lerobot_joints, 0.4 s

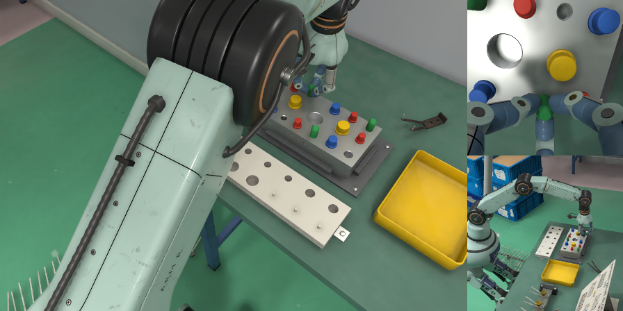R joints -12 39 60 -2 71 -55, 600 124 73, 0 1 -100, 40 92 1, 9, tips 0 -13 146, 11 6 146, -11 6 147. Torso joints 149. Base. Camera 95 -108 591, 42 39 -82, 65 -76 -2
{"j1.pos": -11.6, "j2.pos": 38.5, "j3.pos": 59.6, "j4.pos": -2.0, "j5.pos": 70.7, "j6.pos": -54.7, "grip.pos": 7, "thumb_x.pos": 0.0, "thumb_y.pos": -13.1, "thumb_z.pos": 145.6, "index_x.pos": 10.7, "index_y.pos": 6.2, "index_z.pos": 145.9, "middle_x.pos": -11.0, "middle_y.pos": 6.1, "middle_z.pos": 146.5, "t1.pos": 149.3, "forward.pos": 0.0, "left.pos": 0.0, "turn_left.pos": 0.0}

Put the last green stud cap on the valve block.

{"j1.pos": -11.5, "j2.pos": 39.7, "j3.pos": 60.3, "j4.pos": -2.0, "j5.pos": 68.8, "j6.pos": -54.7, "grip.pos": 0, "thumb_x.pos": 0.0, "thumb_y.pos": -5.3, "thumb_z.pos": 141.9, "index_x.pos": 2.3, "index_y.pos": 1.9, "index_z.pos": 141.2, "middle_x.pos": -0.8, "middle_y.pos": -0.1, "middle_z.pos": 141.1, "t1.pos": 149.2, "forward.pos": 0.0, "left.pos": 0.0, "turn_left.pos": 0.0}
